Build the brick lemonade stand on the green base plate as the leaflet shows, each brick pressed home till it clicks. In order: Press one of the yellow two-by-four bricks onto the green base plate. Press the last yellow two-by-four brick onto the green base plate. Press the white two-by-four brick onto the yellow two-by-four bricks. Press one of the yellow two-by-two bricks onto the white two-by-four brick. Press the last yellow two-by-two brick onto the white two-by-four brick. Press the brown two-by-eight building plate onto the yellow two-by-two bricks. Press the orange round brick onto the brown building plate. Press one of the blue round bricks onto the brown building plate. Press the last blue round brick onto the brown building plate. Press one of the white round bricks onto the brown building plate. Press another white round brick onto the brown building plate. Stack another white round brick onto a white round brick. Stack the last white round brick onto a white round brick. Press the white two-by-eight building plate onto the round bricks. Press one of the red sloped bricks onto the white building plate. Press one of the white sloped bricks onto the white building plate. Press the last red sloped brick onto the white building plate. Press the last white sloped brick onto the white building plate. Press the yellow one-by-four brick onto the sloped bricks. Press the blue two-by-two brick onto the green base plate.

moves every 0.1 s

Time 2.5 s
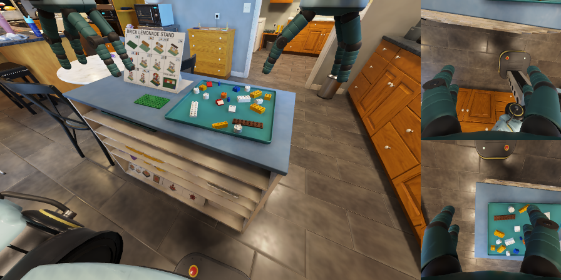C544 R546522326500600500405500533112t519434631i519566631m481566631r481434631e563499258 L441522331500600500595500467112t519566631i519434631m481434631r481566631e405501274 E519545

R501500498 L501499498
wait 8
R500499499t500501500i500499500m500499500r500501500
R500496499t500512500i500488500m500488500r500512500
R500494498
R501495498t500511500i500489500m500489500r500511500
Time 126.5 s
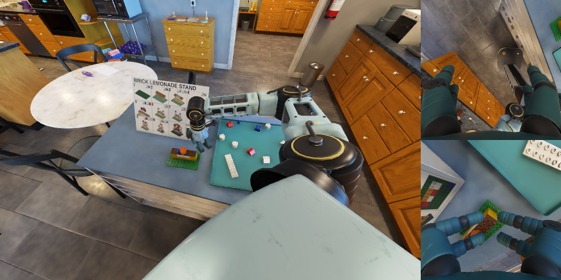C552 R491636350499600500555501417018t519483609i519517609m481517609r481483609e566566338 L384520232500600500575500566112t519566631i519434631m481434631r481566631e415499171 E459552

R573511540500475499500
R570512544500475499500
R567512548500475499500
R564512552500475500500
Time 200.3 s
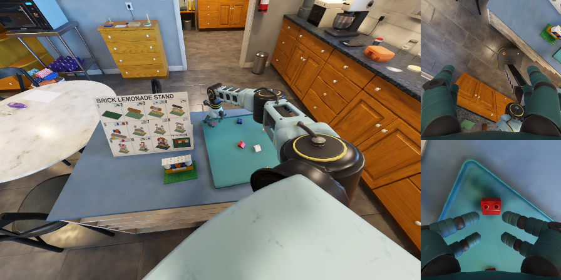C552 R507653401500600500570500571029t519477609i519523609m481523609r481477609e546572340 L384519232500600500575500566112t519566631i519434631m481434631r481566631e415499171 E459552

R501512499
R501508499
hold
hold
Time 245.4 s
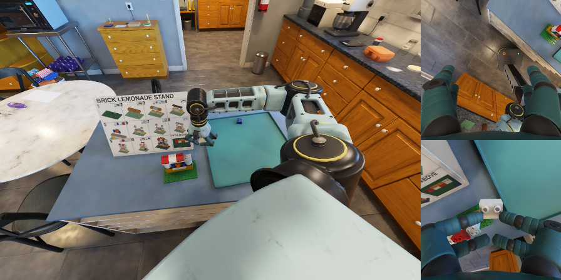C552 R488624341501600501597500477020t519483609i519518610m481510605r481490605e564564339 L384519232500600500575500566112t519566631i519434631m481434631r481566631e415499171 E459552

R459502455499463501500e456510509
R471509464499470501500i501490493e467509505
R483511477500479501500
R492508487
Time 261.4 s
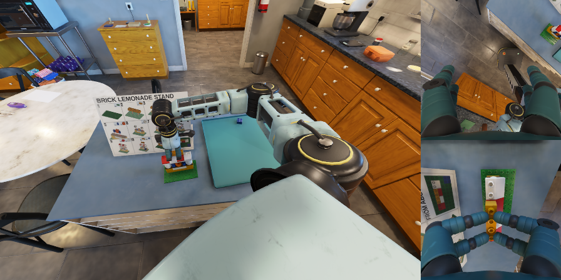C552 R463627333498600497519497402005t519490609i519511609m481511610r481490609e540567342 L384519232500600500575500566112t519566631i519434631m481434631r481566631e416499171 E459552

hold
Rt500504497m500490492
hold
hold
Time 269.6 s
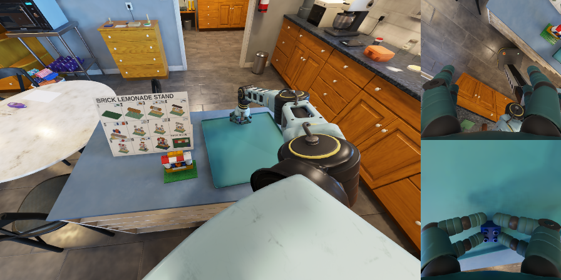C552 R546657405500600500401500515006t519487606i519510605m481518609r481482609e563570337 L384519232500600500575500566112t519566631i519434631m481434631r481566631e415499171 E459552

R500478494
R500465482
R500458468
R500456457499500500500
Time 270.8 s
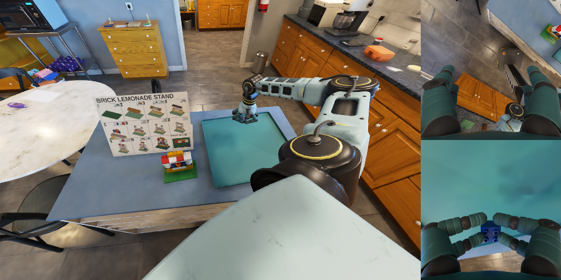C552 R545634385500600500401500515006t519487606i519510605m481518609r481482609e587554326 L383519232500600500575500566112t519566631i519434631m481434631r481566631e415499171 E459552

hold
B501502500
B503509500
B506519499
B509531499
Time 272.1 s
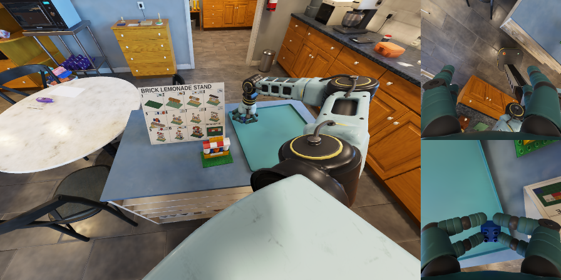C552 R545634385500600500401500515006t519487606i519510605m481518609r481482609e587554327 L383519232500600500575500566112t519566631i519434631m481434631r481566631e415499171 E459552

B517555499
B515547499
B513538499
B509529499
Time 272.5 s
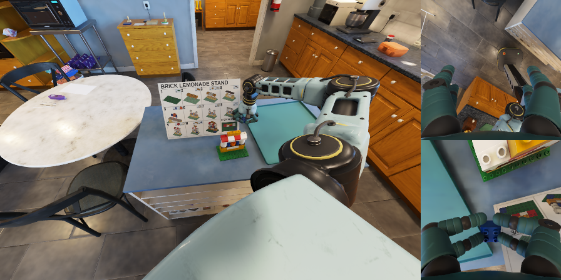C552 R546634386500600500401500515006t519487606i519510605m481518609r481482609e588554327 L384520232501600500575499566112t519566631i519434631m481434631r481566631e417499172 E459552

B506518499
hold
hold
hold
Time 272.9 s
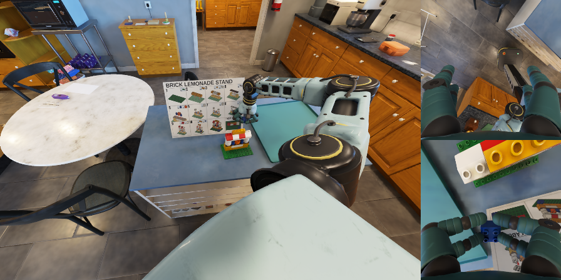C552 R545634385500600500401500515006t519487606i519510605m481518609r481482609e588554327 L384519232500600500575500566112t519566631i519434631m481434631r481566631e416499171 E459552

hold
hold
hold
hold
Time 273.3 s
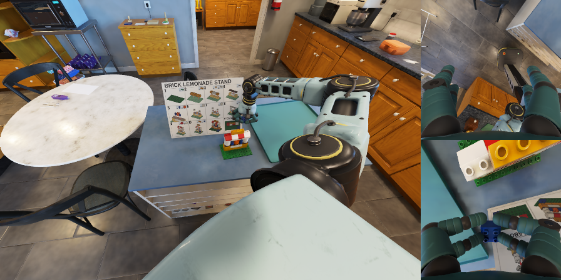C552 R545634385500600500401500515006t519487606i519510605m481518609r481482609e587554327 L383519232500600500575500566112t519566631i519434631m481434631r481566631e415499171 E459552

hold
hold
R506491494500498500500
R510481487500496500500
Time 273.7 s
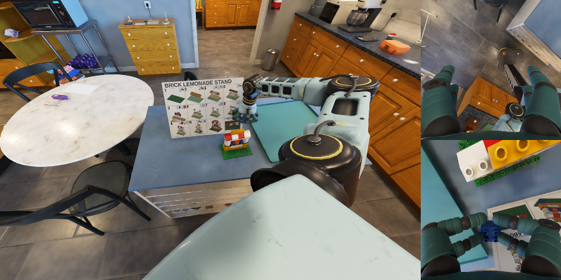C552 R545634385500600500401500515006t519487606i519510605m481518609r481482609e587553326 L384519232500600500575500566112t519566631i519434631m481434631r481566631e415499171 E459552

R517470475500493500500
R522463464500490500500
R524461452500488500500
R522463444500486500500
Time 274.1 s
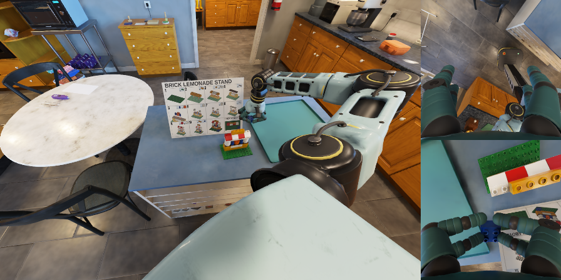C552 R551623375500600501400500505006t519487606i519510605m481518609r481482609e596545317 L384519232500600500575500566112t519566631i519434631m481434631r481566631e415499171 E459552

R516475435499485500500
R509491432499484500500e521476453
R502516437498485500500
R496538447498488500500
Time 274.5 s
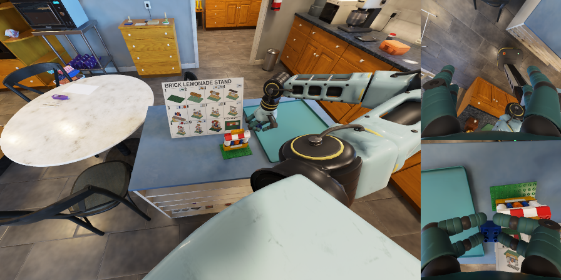C552 R555619356500600502401500488006t519487606i519510605m481518609r481482609e603537302 L383519232500600500575500566112t519566631i519434631m481434631r481566631e415499172 E459552

R495554462498491500500
R495559476499494500500
R497553487499496501500
R499543493
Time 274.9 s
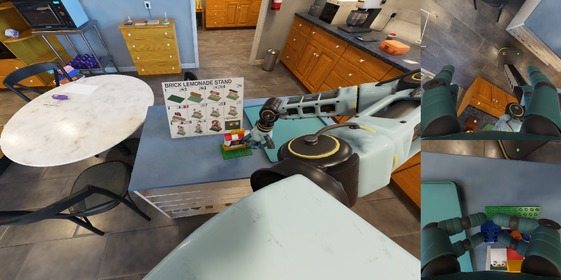C552 R553637346500600500402500480006t519487606i519510605m481518609r481482609e602538306 L383519232500600500575500566112t519566631i519434631m481434631r481566631e415499171 E459552

R500526496
R500513497
hold
hold
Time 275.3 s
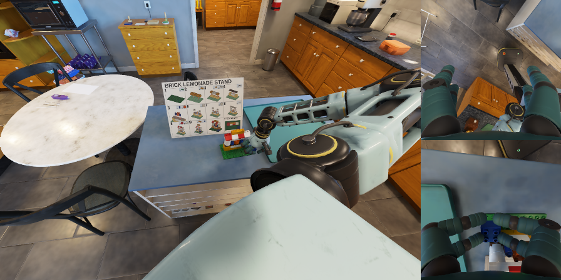C552 R553644345500600500402500479006t519487606i519510605m481518609r481482609e600540309 L383519232500600500575500566112t519566631i519434631m481434631r481566631e415499171 E459552

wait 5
R500499500
hold
hold
hold
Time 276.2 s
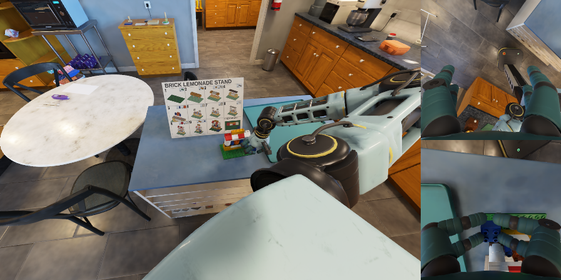C552 R553644345500600500402500479006t519487606i519510605m481518609r481482609e600540309 L383519232500600500575500566112t519566631i519434631m481434631r481566631e415499171 E459552

hold
R501504503
R501508508
R501513510501500500500
R501517509
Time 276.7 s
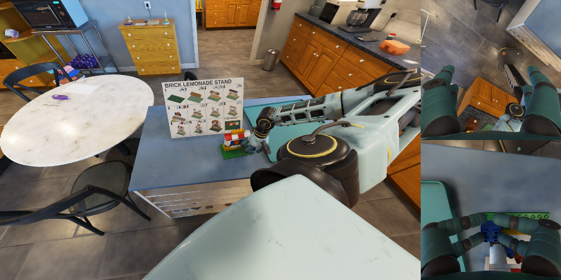C552 R553646347500600500402500479006t519487606i519510605m481518609r481482609e599542311 L383519232500600500575500566112t519566631i519434631m481434631r481566631e415499172 E459552

R500519505
R500519502
R500517500
R501514499
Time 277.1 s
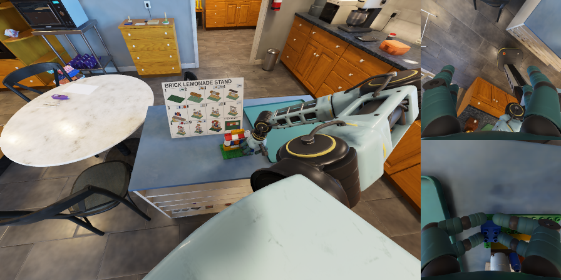C552 R553652349500600500402500479006t519487606i519510605m481518609r481482609e597545315 L383519232500600500575500566112t519566631i519434631m481434631r481566631e415499171 E459552

hold
hold
hold
R500500499
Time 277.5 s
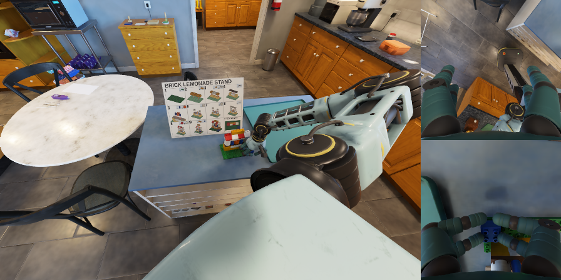C552 R553655349500600501402500479006t519487606i519510605m481518609r481482609e597546316 L383519232500600500575500566112t519566631i519434631m481434631r481566631e415499171 E459552

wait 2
R500500499500501500500
hold
R500501499
R500503499
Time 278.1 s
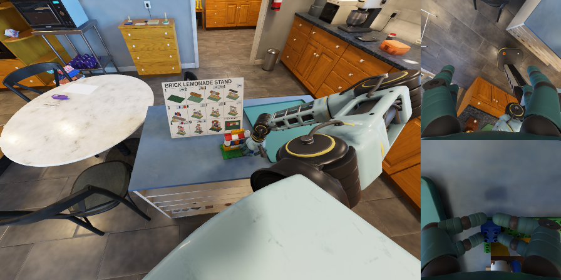C552 R553655349500600500402500480006t519487606i519510605m481518609r481482609e597546316 L383519232500600500575500566112t519566631i519434631m481434631r481566631e415499171 E459552

R501505499
R501506499
R501508499
R501510500
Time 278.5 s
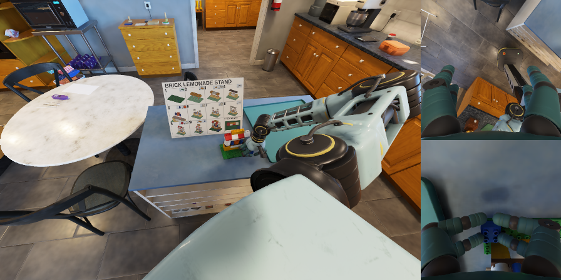C552 R553656349500600501402500480006t519487606i519510605m481518608r481482608e596547317 L383519232500600500575500566112t519566631i519434631m481434631r481566631e415499172 E459552

R501509500
hold
hold
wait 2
R501502499t500499501i500501501m500493498r500507498
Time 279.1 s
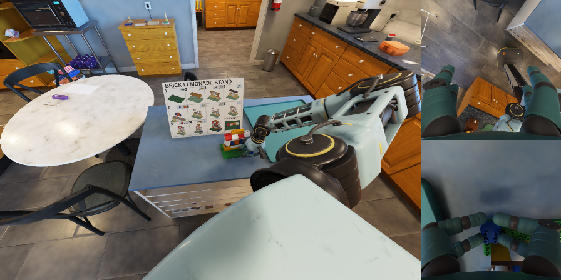C552 R553657350499600502402500480006t519487606i519510605m481518607r481481607e596547317 L383519232500600500575500566112t519566631i519434631m481434631r481566631e415499172 E459552

R501499499t500494502i500507503m500499500r500501500
R501498499t500489504i500513505m500506503r500495503
R501497499t500488504i500515505m500508503r500493503
R500497499t500492502i500511503m500509503r500491503
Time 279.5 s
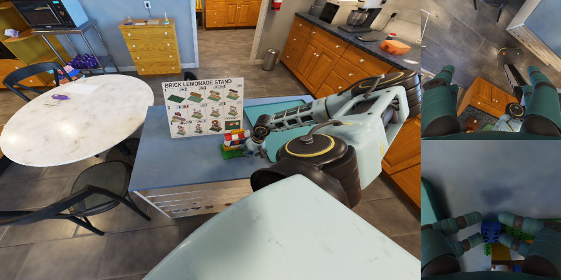C552 R553656349500600501402500480025t519478610i519520609m481521609r481479609e596547316 L383519232500600500575500566112t519566631i519434631m481434631r481566631e415499171 E459552

R500496499r500495502
R500494499m500502501
R500492499t500499500
R500493499
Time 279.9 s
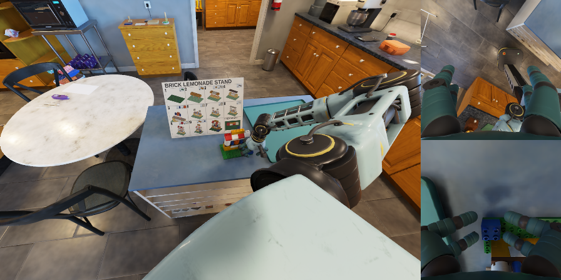C552 R553655349500600500402500480035t519475610i519526610m481526611r481474611e597546316 L383519232500600500575500566112t519566631i519434631m481434631r481566631e415499171 E459552

hold
hold
hold
R501487499t500496504i500505504m500505504r500496504
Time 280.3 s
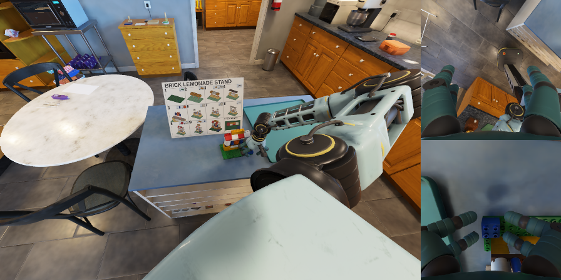C552 R553654349500600500402500480035t519474610i519526610m481526611r481474611e597545315 L383519232500600500575500566112t519566631i519434631m481434631r481566631e415499171 E459552

R500474499t500485515i500517519m500517518r500483518e508491487
R500457496t500484518m500516518r500484518e512485478
R499446492e514481472
R499437488m500505505e515479466
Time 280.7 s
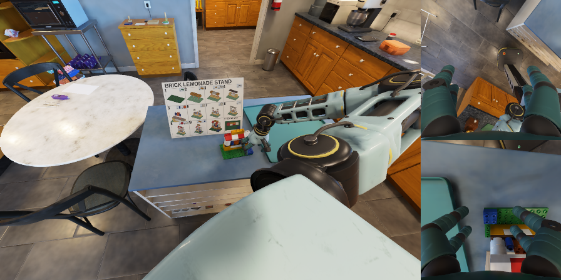C552 R553640348500600501402500480068t519458628i519542628m481542628r481458628e600541309 L383519232500600500575500566112t519566631i519434631m481434631r481566631e415499171 E459552

R499432485t500499502e514479462
R501430484e513482459
R503430483
R505434484
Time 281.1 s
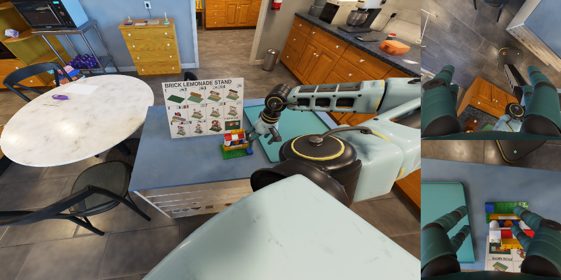C552 R553617343500600501402500480069t519457629i519543629m481543629r481457629e605534296 L383519232500600500575500566112t519566631i519434631m481434631r481566631e415499171 E459552

R506440485
R506452487
R505463490
R504478494
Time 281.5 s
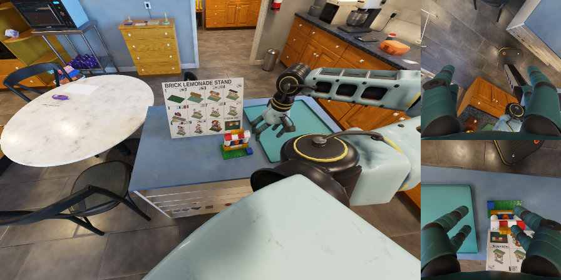C552 R555602340500600501402500480069t519457629i519543629m481543629r481457629e606531286 L383519232500600500575500566112t519566631i519434631m481434631r481566631e415499172 E459552

hold
hold
hold
hold
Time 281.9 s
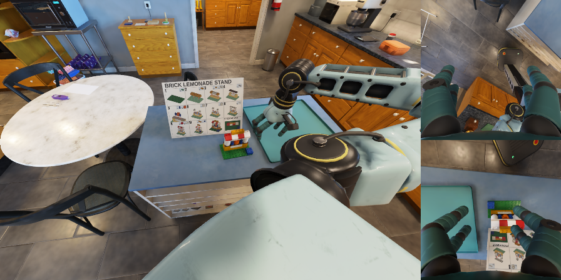C552 R555600339500600501402500480069t519457629i519543629m481543629r481457629e606531284 L383519232500600500575500566112t519566631i519434631m481434631r481566631e415499171 E459552

R500499499
hold
hold
hold
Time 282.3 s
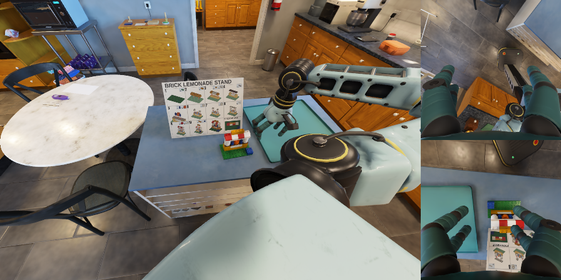C552 R555600339500600500402500480069t519457629i519543629m481543629r481457629e606531284 L383519232500600500575500566112t519566631i519434631m481434631r481566631e415499171 E459552

hold
hold
hold
hold
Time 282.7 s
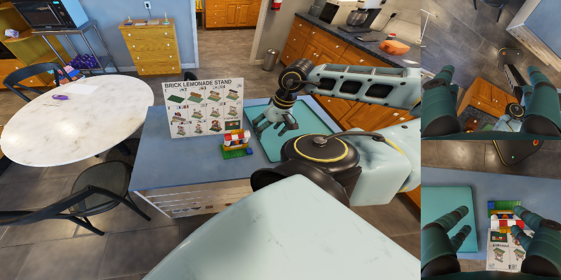C552 R555600339500600500402500480069t519457629i519543629m481543629r481457629e606531284 L383519232500600500575500566112t519566631i519434631m481434631r481566631e415499171 E459552

done
